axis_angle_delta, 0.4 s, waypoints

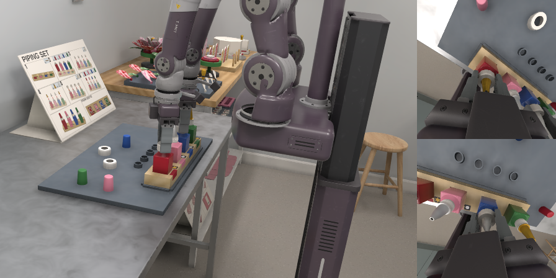R 315 -40 127, 1 -1 -100, 46 -89 1, 37. L 317 129 126, 0 0 -100, 45 -89 0, 36. Base. Camera -22 1276 596, 18 -92 -35, -97 -22 10

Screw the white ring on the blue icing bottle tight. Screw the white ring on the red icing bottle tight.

right position: 0.0 0.0 -0.1; rotation: 0.01 0.01 -1.00 51.5; gripper: 3.1
left position: 0.0 0.0 -0.1; rotation: 0.00 0.01 -1.00 51.2; gripper: 3.0
